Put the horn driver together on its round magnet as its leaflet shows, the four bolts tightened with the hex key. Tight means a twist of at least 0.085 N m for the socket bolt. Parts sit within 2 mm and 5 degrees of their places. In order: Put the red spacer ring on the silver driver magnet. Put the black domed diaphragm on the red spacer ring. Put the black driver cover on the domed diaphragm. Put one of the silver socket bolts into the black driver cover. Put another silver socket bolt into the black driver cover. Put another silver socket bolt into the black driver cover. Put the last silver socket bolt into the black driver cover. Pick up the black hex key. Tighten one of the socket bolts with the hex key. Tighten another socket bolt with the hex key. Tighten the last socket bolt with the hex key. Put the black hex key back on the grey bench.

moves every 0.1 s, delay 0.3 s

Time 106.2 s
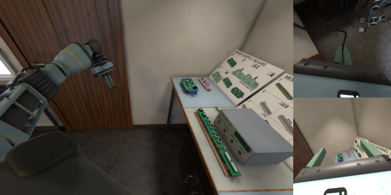C539 R623532302513488598599508488110e633560175 L452592389533591477440502420004e410554329 E530538

R519527489488508499500
R512519492491505499500
R507511495495503500500
R503506498
hold
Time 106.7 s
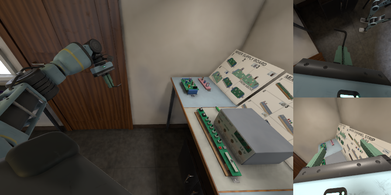C539 R637550296532514594595501468110e632558170 L451592389533591477440502420004e410554329 E530538

R500499500
hold
hold
R500500500499500500500
L501500498
L504498490498498497500
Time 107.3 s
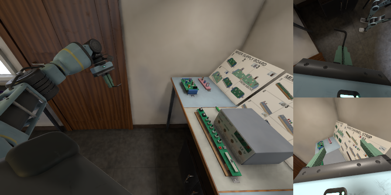C539 R638552295534517593594500466110e631558169 L452592389533591477440502420004e410554329 E530538

L506496479496495494500
L509495468494492492500
R498501500 L512493461493491490500
R491505502500499501500 L514492456491490488500
R482509505500498502500 L516492453490489487500
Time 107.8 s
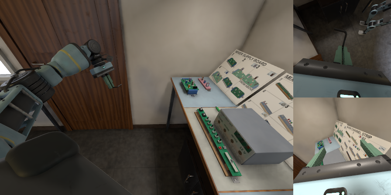C539 R638552295534518593594500466110e631558169 L453591384538589476443502418004e405555327 E530538

R472513508499498503500 L518494455490489487500
R465516509499497503500 L521498458491489487500
R459520511499496504500 L527504462491488487500
R457521512499496504500 L532509467490488487500
R456522512498496504500 L537515472490489488500
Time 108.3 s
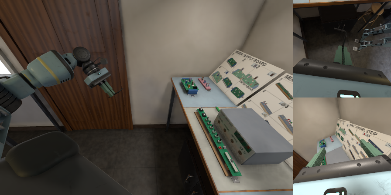C539 R631556297531519593595502468110e632560172 L461588361560575472460498409004e385556313 E530538

R456522512498496504500 L541521478491489488500
R456522512499495504500 L544525483492490488500
R456522512499495505500 L544528488493490489500e512515511
R456522512498496505500 L544529490493490490500
R455522512498496504500 L545529490493491490500
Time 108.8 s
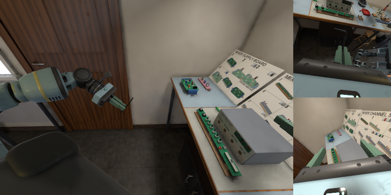C539 R607567303522524595596508475110e632570185 L479594344580554476479488403004e378556306 E530538

R456522512499496504500 L545530490493491491500
R455521512499495504500 L546528490493491491500e524540509
R456521512498495504500 L548522490494492491500e526544505
R456522512498496505500 L550514491495493493500e530542505
R456521511499496505500 L552502492497494495500
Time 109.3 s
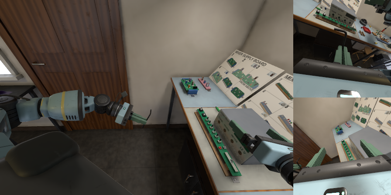C539 R583580310512527595597516483110e627583201 L504609337592535484492477403004e387569312 E530538

R459521512499496504500 L550492492498496497500
R470517518499497503500 L545485493
R483515523 L537486495500499499500
R493511521 L527488497
R499506515500499500500 L517492497
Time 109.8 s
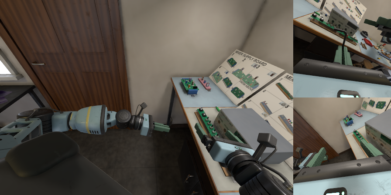C539 R558591316502530595597523490110e615596217 L531614332597522493500469405004e404585318 E530538

R500502507 L508495498
hold
L500500500
hold
R498500501500500500460
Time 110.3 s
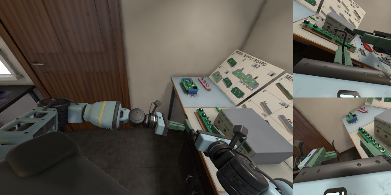C539 R554596326500531595597524492110e610598223 L544608330597522494501469405004e415580326 E530538

R491500507500500500460
R484500512500499501460
R481500515500499501460
R483501516500499500460
R489503516500499500460
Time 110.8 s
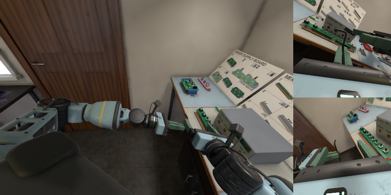C539 R552596327500531595597524492093e609599225 L544608330597522494501469405004e415580326 E530538

R495504515
R498504513
R500504511
R500502507
hold
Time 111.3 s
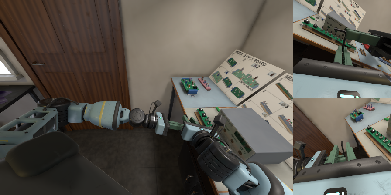C539 R545597336498531595597525494024e602599233 L544608330597522494501469405004e415580326 E530538

hold
R500500499500500500476
hold
hold
hold
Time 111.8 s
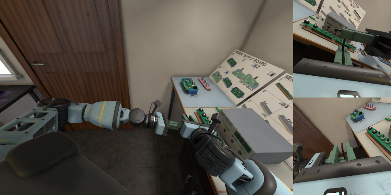C539 R545598339498531595597525494024e601599234 L544608330597521494501469405004e415580326 E530538

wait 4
E497500
E482500
E455501
E422502
E391503
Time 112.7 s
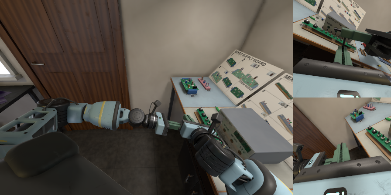C539 R544598339497531595597525494004e601599235 L543608331598521494501469405004e414580325 E530538

E367504
E354504
E352504
E363504
E384504
